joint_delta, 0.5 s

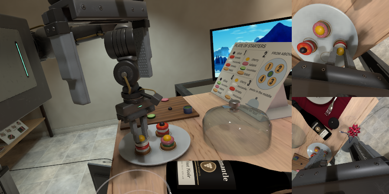R joints 137 31 -115 122 -69 34 -141, 431 -213 305, 0 0 -100, -64 -77 0, 110. L joints 98 6 -109 111 -71 1 139, 428 53 66, 0 0 -100, -82 -58 0, 24. Torso joints 802. Base. Camera 464 -450 349, 0 95 -30, 99 -5 -15

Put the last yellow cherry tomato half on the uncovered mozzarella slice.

L494499497496502495497511 B500500500
